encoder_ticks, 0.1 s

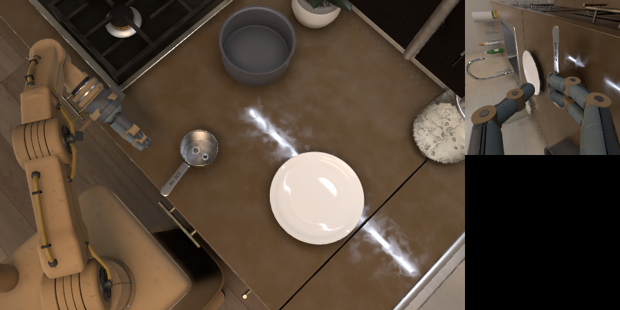R joints -60 67 56 -93 144 -91, 298 162 118, 12 -89 -45, -6 44 -89, 14, tips 0 -15 121, 10 13 122, -10 13 122. Torso joints 518. Camera 238 -154 985, 19 20 -96, 73 -69 0
1368,2806,2680,989,3683,1014,14,0,-15,121,10,13,122,-10,13,122,518

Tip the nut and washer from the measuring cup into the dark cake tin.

1355,2905,2637,922,3716,1004,22,0,-19,122,10,17,123,-10,17,123,518
